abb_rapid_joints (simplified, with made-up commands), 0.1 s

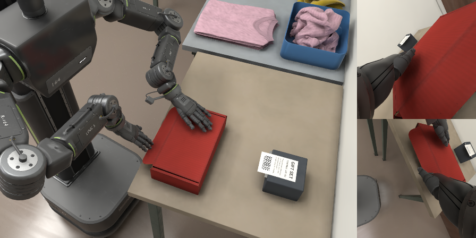R joints 88 31 -110 131 58 -68 67, 333 -36 844, -25 -22 -94, 72 60 -34, 24, tips 47 88 62, 22 118 85, 4 130 84, -15 121 82, -34 103 71. L joints 33 51 -60 128 9 -75 67, 465 156 824, 19 -1 -98, -98 5 -19, 22, tips 46 -87 62, 24 -117 85, 5 -127 88, -13 -118 86, -33 -103 72. Torso joints 680. Base. Camera 825 -463 1760, -34 52 -79, 84 54 0
T_ROB_R: MoveAbsJ [88.4,31.3,-109.7,131.3,58.3,-68.4,67.3], v10, fine, tool0;
T_ROB_R: g_MoveTo 23.7;
T_ROB_R: Set_thumb [46.7,87.5,62.2];
T_ROB_R: Set_index [22.0,117.6,85.1];
T_ROB_R: Set_middle [3.8,130.0,83.7];
T_ROB_R: Set_ring [-15.0,121.4,82.1];
T_ROB_R: Set_little [-33.9,103.1,71.4];
T_ROB_L: MoveAbsJ [32.6,50.7,-60.2,128.5,8.9,-74.9,67.5], v10, fine, tool0;
T_ROB_L: g_MoveTo 21.8;
T_ROB_L: Set_thumb [46.3,-87.2,62.4];
T_ROB_L: Set_index [23.9,-116.5,84.7];
T_ROB_L: Set_middle [5.0,-126.6,87.9];
T_ROB_L: Set_ring [-13.0,-118.0,86.4];
T_ROB_L: Set_little [-33.1,-103.1,71.8];
Set_torso [679.8];
Set_base [0.0,0.0,0.0];

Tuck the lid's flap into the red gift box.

T_ROB_R: MoveAbsJ [90.2,30.5,-108.7,132.9,63.3,-70.1,66.1], v80, fine, tool0;
T_ROB_R: g_MoveTo 22.8;
T_ROB_R: Set_thumb [47.2,87.5,62.3];
T_ROB_R: Set_index [22.3,120.0,81.6];
T_ROB_R: Set_middle [4.3,127.1,86.8];
T_ROB_R: Set_ring [-15.0,121.6,82.0];
T_ROB_R: Set_little [-34.1,103.3,71.8];
T_ROB_L: MoveAbsJ [41.6,48.0,-57.7,124.0,28.1,-80.0,62.4], v400, fine, tool0;
T_ROB_L: g_MoveTo 22.0;
T_ROB_L: Set_thumb [46.3,-87.1,62.5];
T_ROB_L: Set_index [23.3,-117.5,84.2];
T_ROB_L: Set_middle [4.0,-127.2,87.8];
T_ROB_L: Set_ring [-13.4,-120.4,82.8];
T_ROB_L: Set_little [-33.2,-103.1,71.8];
